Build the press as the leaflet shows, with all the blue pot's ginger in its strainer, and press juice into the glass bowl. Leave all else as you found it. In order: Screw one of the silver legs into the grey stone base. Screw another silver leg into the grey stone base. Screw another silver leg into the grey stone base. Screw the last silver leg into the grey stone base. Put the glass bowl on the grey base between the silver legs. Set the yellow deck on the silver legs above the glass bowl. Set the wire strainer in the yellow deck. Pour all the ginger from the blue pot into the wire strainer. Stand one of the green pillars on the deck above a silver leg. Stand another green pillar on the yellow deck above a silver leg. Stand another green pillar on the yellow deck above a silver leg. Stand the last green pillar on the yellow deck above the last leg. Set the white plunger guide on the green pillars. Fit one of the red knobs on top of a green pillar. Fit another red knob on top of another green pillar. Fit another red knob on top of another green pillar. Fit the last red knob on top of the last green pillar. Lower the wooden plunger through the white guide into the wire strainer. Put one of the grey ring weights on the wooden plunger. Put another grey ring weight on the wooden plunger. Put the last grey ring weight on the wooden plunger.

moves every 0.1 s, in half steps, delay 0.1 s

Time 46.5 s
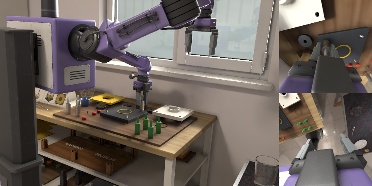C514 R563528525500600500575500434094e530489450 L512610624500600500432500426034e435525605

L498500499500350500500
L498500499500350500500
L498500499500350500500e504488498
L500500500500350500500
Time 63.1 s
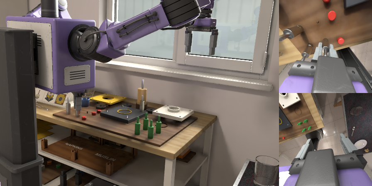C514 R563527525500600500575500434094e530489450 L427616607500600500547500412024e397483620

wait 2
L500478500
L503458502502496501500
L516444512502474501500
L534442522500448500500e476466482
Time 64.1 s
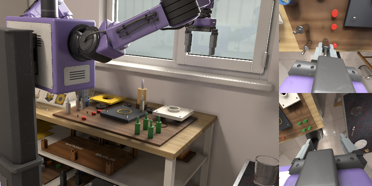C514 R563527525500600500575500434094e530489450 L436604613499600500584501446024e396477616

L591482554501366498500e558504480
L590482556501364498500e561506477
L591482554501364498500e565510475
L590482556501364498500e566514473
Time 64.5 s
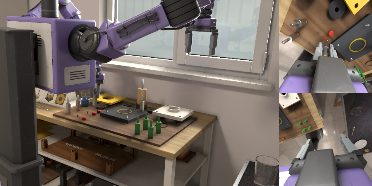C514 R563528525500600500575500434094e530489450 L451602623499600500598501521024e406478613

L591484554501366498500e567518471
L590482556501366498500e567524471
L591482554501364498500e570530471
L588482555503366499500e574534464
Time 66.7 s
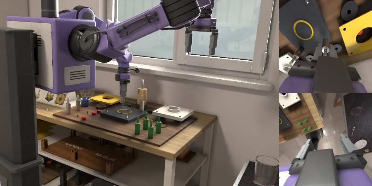C514 R563528526500600500575500434094e530489450 L484605643500600500466499594024e436498599

L499520497
L500512500500500500500
hold
L500502500
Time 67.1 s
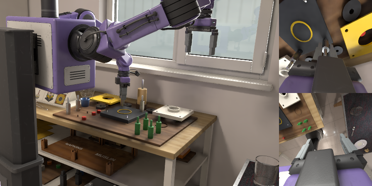C514 R563528525500600500575500434094e530489450 L484609643499600501466499594024e437500599

hold
hold
L500502500500546500500
L500502500500592500500
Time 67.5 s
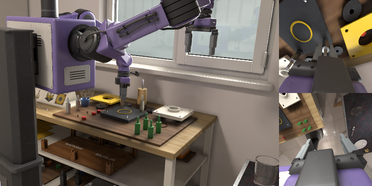C514 R563528525500600500575500434094e530489450 L484609643499600501471499596024e436500600

L498504499500628500500
L498504499500640500500
L498504499500644500500
L498504499500646500500e469502538
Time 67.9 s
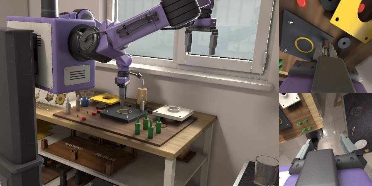C514 R563528525500600500575500434094e530489450 L484609643500600501545499589024e433499604

L497504501500646500500
L497504501499646502500
L499504502499646502500
L499504502499646502500
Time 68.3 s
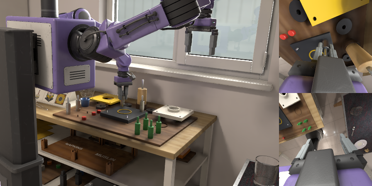C514 R563527525500600500575500434094e530489450 L484609642500600501596499527024e428500610

L499504502497646501500
L499504502497646501500
L498504503497646501500e465526538
L498504503499646502500
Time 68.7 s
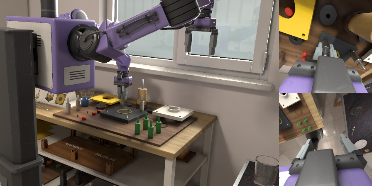C514 R563527525500600500575500434094e530489450 L484609643501600500584500446024e423503615

L500504504500646500500
L501504503500646500500
L501504503499646502500
L501504503499646502500e475534523
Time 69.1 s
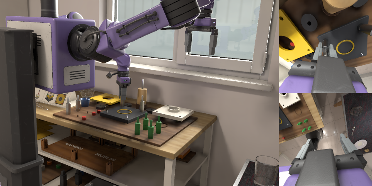C514 R562527525500600500575500434094e530489450 L484609643500600500516500401024e419506619

L501504503499646502500
L501504503499646502500
L502504501497646501500
L502504501497644501500
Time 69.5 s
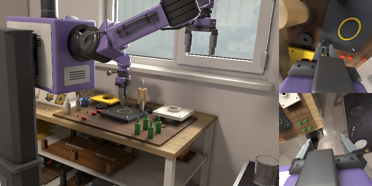C514 R562527525500600500575500434094e530489450 L484609643500600500437500422024e415511623

L502504501497646501500e483534513
L502504501499646502500
L502504501499646502500
L503504499499646502500
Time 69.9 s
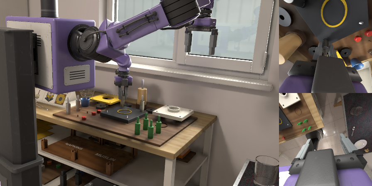C514 R562527525500600500575500434094e530489450 L484609643500600500400500494024e412515625

L501504498499646502500e488532509
L501504498499646502500
L501504498499646502500
L501504498499646502500
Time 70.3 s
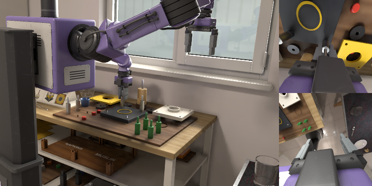C514 R563527525500600500575500434094e530489450 L484609643500600501429499571024e410520626

L498504499499646502500e488528505
L498504499499638502500
L498504499499600502500
L498504499501554503510
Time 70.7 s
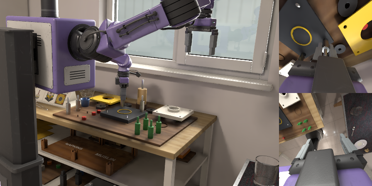C514 R563527525500600500575500434094e530489450 L484609643500600501498499600024e408523627

L498504499501520503509
hold
hold
L500500500500500500500
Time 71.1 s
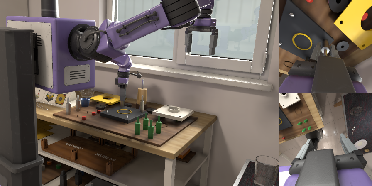C514 R563528525500600500575500434094e530489450 L484610643499600501507499600033e408524627

hold
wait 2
L499500502500454500500
L500500500500408500500e508490498
L500498500500372500500
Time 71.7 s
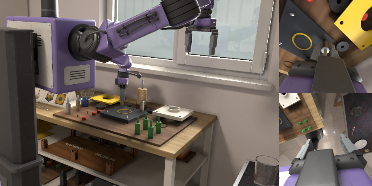C514 R563528525500600500575500434094e530489450 L484610643499600501495499600033e408523626

L500500500500358500500
L499500502500356500500e510478494
L499500502502354501500
L499500502502354501500
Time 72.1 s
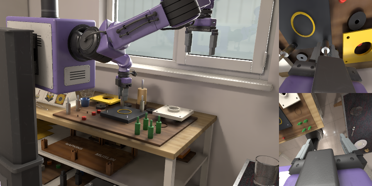C514 R563527525500600500575500434094e530489450 L484610643499600500425499566033e410519626

L500498500502354501500e511478493
L500498500500354500500
L498500499500354500500
L498500499500354500500
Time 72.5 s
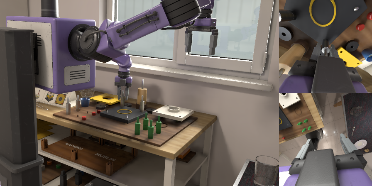C514 R563527525500600500575500434094e530489450 L484609643499600500401499488033e413515624

L499500502502354501500
L499500502502354501500e517476487
L500498500500354500500
L498498499500354500500
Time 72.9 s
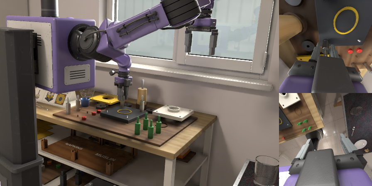C514 R563528525500600500575500434094e530489450 L484610643499600500443499418033e416511622

L498498499500356500500
L498500499500356500500e522476482
L500500500500354500500
L501500498500354500500
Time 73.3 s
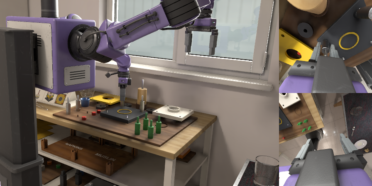C514 R563527525500600500575500434094e530489450 L484609643500600499522499402033e419506619

L500500500502354501500
L500498500502356501500e526480474
L500498500500354500500
L500498500500354500500
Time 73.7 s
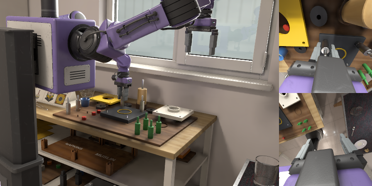C514 R563528525500600500575500434094e530489450 L484610643500600500587500451033e424503615

L500500500500354500500
L502500501502356501500
L502500501502356501500
L500500500502356501500e524492470
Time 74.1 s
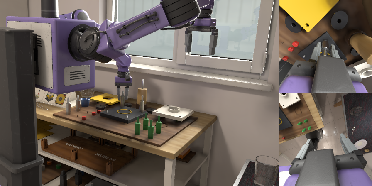C514 R563528525500600500575500434094e530489450 L484610643500600500595500532033e429501609

L500498500501354498500
L500498500501354498500
L500500500501354498500
L500500500500354500500
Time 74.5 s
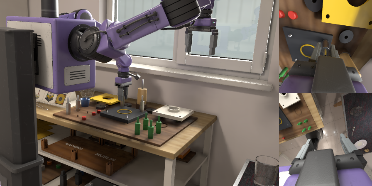C514 R563527525500600500575500434094e530489450 L484609643500600501539499592033e433500604

L502500501500362500500
L502500501500402500500
L500500500502446501467
hold
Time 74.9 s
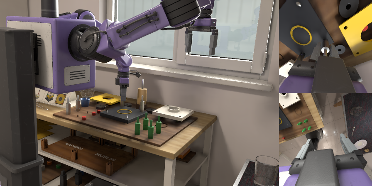C514 R563528525500600500575500434094e530489450 L484610643500600501470499595033e436501600

hold
L498500499500500500500
hold
hold
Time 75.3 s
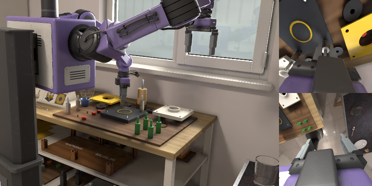C514 R563528525500600500575500434094e530489450 L484610643500600501465499594024e437501600

hold
L498500499500546500500
L498500499500594500500
L498500499500630500500e478498531
L498500499500642500500
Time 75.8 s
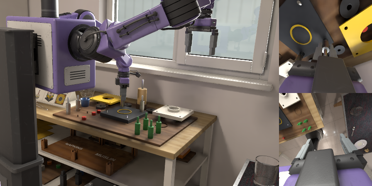C514 R563528525500600500575500434094e530489450 L484610643500600501495499600024e435500602

L498500499500644500500
L497500501500644500500
L497500501500644500500
L497500501500646500500e468506537
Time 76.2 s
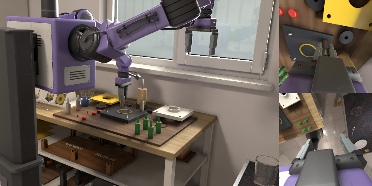C514 R563528525500600500575500434094e530489450 L484610642500600501570499571024e430500607

L497500501499646502500
L498500503499646502500
L498500503499646502500
L498500503500644500500
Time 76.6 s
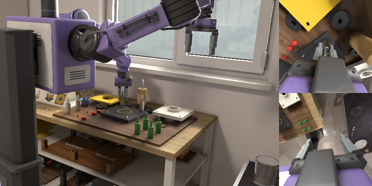C514 R563527525500600500575500434094e530489450 L484610642501600501600499495024e425502613

L498500503500644500500e466522536
L500500504499646502500
L500500504499646502500
L501500503497646501500
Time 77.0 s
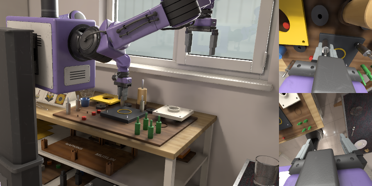C514 R563527525500600500575500434094e530489450 L484610643501600500563500422024e420505618

L501500503499644502500
L501500503499644502500
L502500504497644501500e478530518
L503500502497646501500
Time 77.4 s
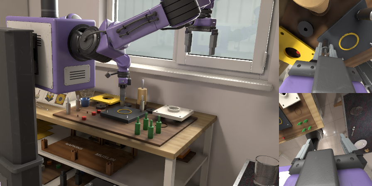C514 R563527525500600500575500434094e530489450 L483610643500600500485500401024e417509621

L502500501497646501500
L502500501497646501500e479534516
L502500501497646501500
L503500499497646501500
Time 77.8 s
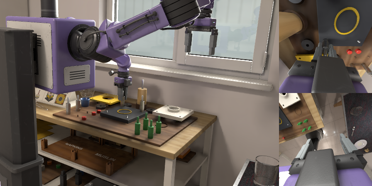C514 R563527525500600500575500434094e530489450 L484610643500600500422500437024e414513623

L503500499497646501500
L501500498499644502500
L501500498499646502500e488530509
L501500498499646502500
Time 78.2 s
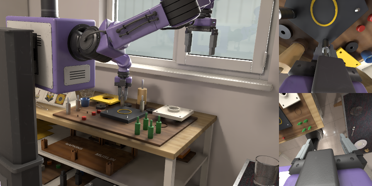C514 R563527525500600500575500434094e530489450 L484610643500600501403500525024e411518625

L501500498499646502500
L499500497499646502500
L499502497499646502500e489522503
L498502499499638502500
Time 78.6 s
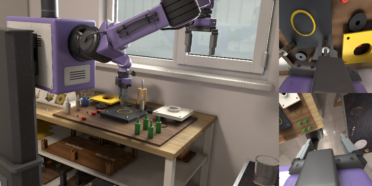C514 R563528525500600500575500434094e530489450 L484610643500600501454499589024e409522626

L498500499499598502500
L498500499501554503510
L498500499501520503509
L498500499
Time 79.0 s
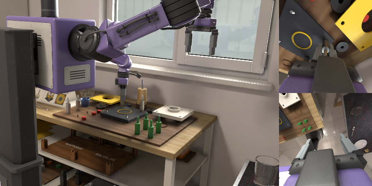C514 R563528525500600500575500434094e530489450 L484610643500600501506499600034e408524627

hold
L500500500
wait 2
L500500500500454500500e500502500
L500500500500408500500
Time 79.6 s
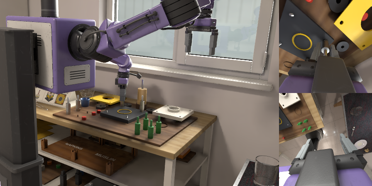C514 R563528525500600500575500434094e530489450 L484610643499600501506499600033e408524626

L500500500500372500500
L500498500500360500500
L499500502500356500500e512478495
L499498502502354501500
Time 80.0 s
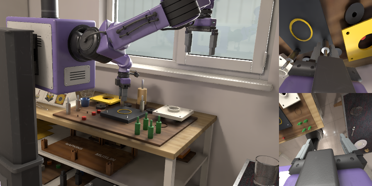C514 R563528525500600500575500434094e530490450 L484610643499600500440499580033e410520626

L499500502502354501500
L500498500502354501500e514476492
L500500500500354500500
L497500501500354500500
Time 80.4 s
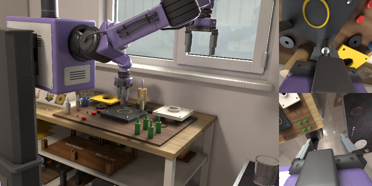C514 R563528525500600500575500434094e530489450 L484610643499600500400499509033e412517625

L498500499502354501500e510474490
L497498501502354501500
L500498500502354501500
L500500500500354500500
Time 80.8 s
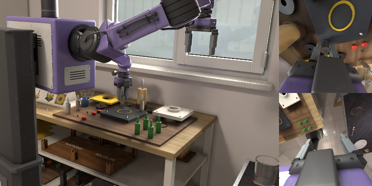C514 R563527525500600500575500434094e530489450 L484610643499600500427499432033e415512623

L500500500500354500500e517478487
L498500499500356500500
L498498499500356500500
L500500500500354500500
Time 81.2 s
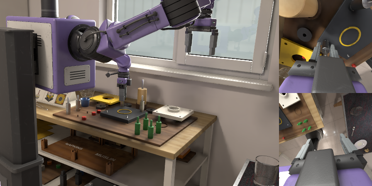C514 R563528525500600500575500434094e530489450 L484610643500600499501499400033e418508620

L500498500502354501500
L500500500502354501500e525480477
L500498500502354501500
L500500500500354500500
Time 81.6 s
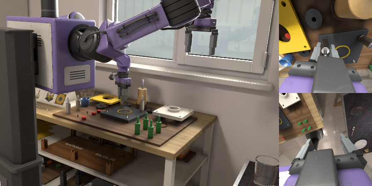C514 R563528525500600500575500434094e530489450 L484610643500600500575500434033e422504616

L500500500500356500500
L500500500501356498500
L500500500500354500500
L502498501500354500500
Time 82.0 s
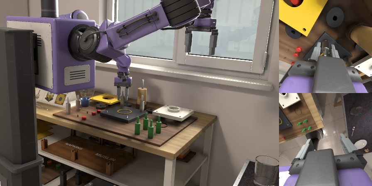C514 R563528525500600500575500434094e530489450 L484610643500600500599500512033e428501611

L502498501500354500500e527494469
L500498500502356501500
L500500500502356501500
L500500500502354501500
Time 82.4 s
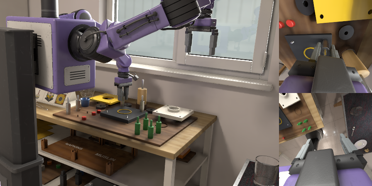C514 R563528525500600500575500434094e530489450 L484610643500600500558500582033e432501605

L502500501503354499500
L502498501501362498500e521502475
L500498500500402500500
L500500500500446500467
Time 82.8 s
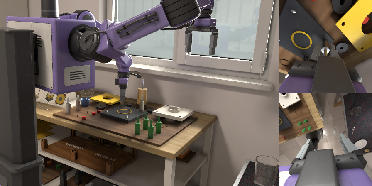C514 R563528525500600500575500434094e530489450 L484610643500600501480499598033e436501601

hold
hold
hold
hold
